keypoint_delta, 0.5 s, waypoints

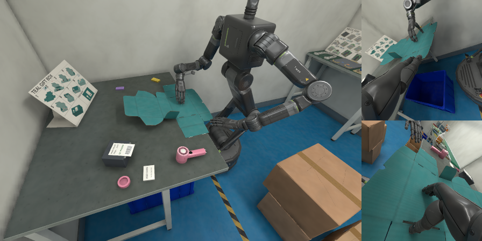R 24 754 1066, -1 100 -3, 9 -3 -100, 96, tips 15 -11 123, 21 106 124, 4 107 125, -12 107 122, -28 104 102. L 295 769 733, -16 98 13, 75 21 -63, 30, tips 56 -104 74, 27 -143 97, 4 -154 102, -18 -145 97, -40 -123 85. Base. Camera 1569, 1 68 73, 100 -2 0

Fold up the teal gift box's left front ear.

R502510500503499494503502511t500505501i500499500m501494502r499500500l500501500 L495550504503501499497499505t500500500i500499499m500500500r499500500l500500500 B500500500
